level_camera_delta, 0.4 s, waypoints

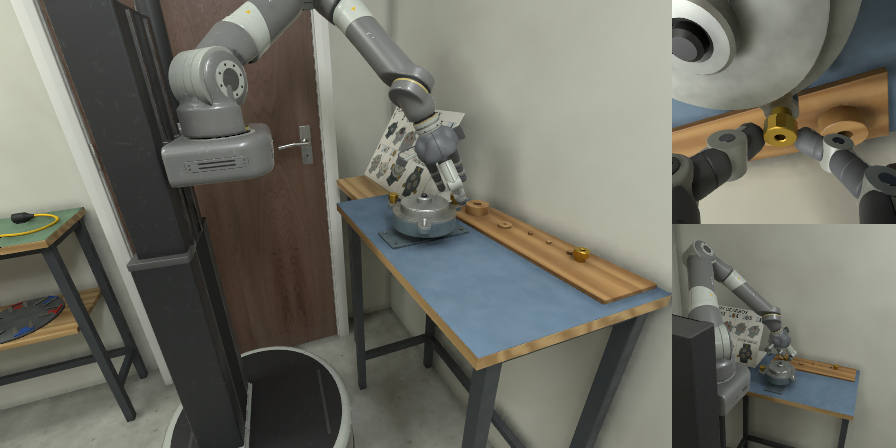R 288 285 778, 43 90 -6, 15 0 99, 22, tips 0 -27 175, 30 97 175, 0 18 177, -30 99 175. Camera 372, -3 41 91, 100 7 0

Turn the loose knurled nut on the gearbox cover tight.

R495500501499488502502t500499499i500499500m500501500r500500500
